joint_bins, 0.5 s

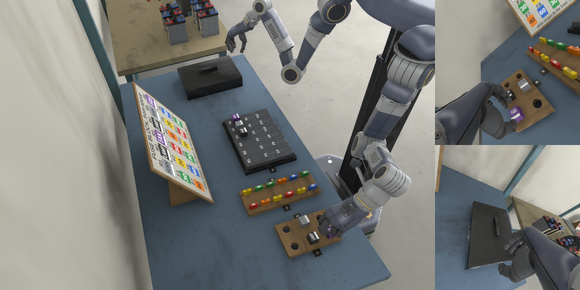R joints 19 27 29 117 -3 -105 -17, 383 -450 167, 0 1 -100, 83 -56 0, 30, tips 15 25 124, 21 69 125, 4 69 125, -12 70 122, -28 72 109. L joints 25 16 31 105 22 -96 -49, 387 433 70, 0 0 -100, -100 -1 0, 35, tips 15 -22 124, 24 -72 125, 6 -72 125, -10 -40 66, -21 -39 60. Torso joints 589. Base. Camera 785 795 993, -13 -65 -75, -95 29 -8

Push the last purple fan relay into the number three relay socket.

128 128 128 128 128 128 128 81 128 128 128 128 128 128 128 128 128 128 128 128 128 128 128 127 126 128 127 129 131 128 92 128 128 128 128 128 128 128 128 128 128 128 128 128 128 128 128 128 128 128
